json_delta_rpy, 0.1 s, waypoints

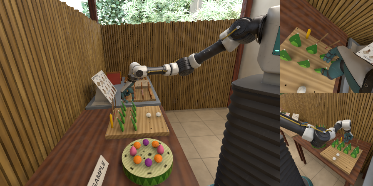R 404 -638 135, -22 14 -97, 78 -57 -26, 27, tips 15 26 124, 24 68 126, 7 68 125, -10 40 66, -21 39 60. Base. Camera 788 150 493, -48 -81 -33, -85 52 -4

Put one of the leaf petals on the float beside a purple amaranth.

{"arm": {"position": {"x": -9.8, "y": -24.9, "z": -12.4}, "rotation": {"roll": 1.1, "pitch": 0.1, "yaw": 5.5}, "thumb": {"thumb_x": 0.1, "thumb_y": 0.0, "thumb_z": 0.1}, "index": {"index_x": 0.2, "index_y": -0.4, "index_z": -0.2}, "middle": {"middle_x": 0.0, "middle_y": -0.3, "middle_z": -1.0}, "ring": {"ring_x": -0.1, "ring_y": 0.1, "ring_z": -1.4}, "little": {"little_x": 0.7, "little_y": -0.3, "little_z": 0.0}}, "base": {"forward": -0.3, "left": -0.2, "turn_left": 0.1}}
